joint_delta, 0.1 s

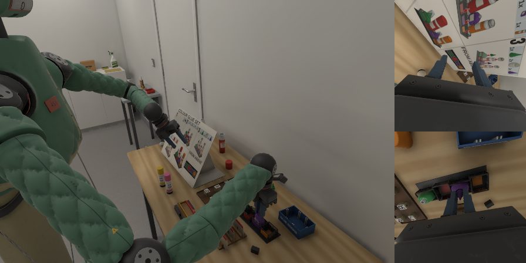R joints 49 39 -60 87 -121 90 23, 823 -260 70, -1 0 -100, 29 -96 0, 15. L joints 47 55 -73 136 -150 83 143, 581 168 181, 50 -7 -86, 77 -41 48, 60. Torso joints 810. Base. Camera 500 -892 756, 15 89 -44, 98 -20 -7

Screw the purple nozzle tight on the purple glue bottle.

R475488539499474514762485 L500500500500500500500500 B500500500
